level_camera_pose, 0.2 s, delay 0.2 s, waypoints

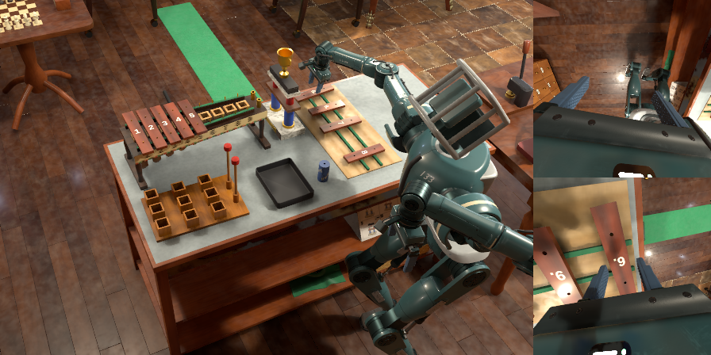R 243 1515 2054, -10 98 17, -48 -20 85, 50. L 379 1219 941, 0 100 0, -19 0 98, 110. Base. Camera 1577, 2 71 70, 100 -2 0
R561879764490598517452480585050 L595805485500600500481500598110 B500500500

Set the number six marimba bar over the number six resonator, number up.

R561881764490598517452480586050 B501500500
